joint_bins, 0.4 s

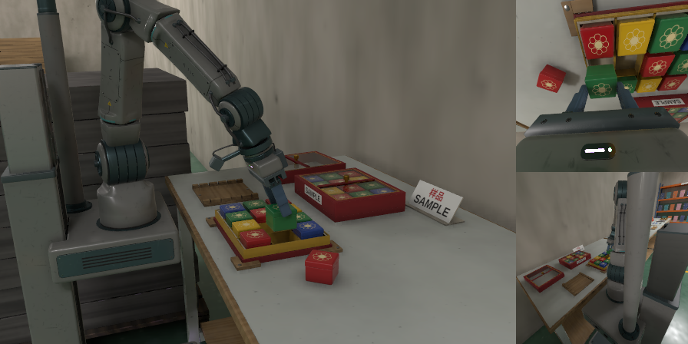R joints 81 13 27 120 17 37 -67, 358 -335 106, 34 0 -94, 1 100 0, 53. Torso joints 409. Base. Camera 21 -1240 453, 29 92 -27, 95 -31 -3

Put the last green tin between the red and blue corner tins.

125 140 127 135 127 109 125 110 128 128 128 128
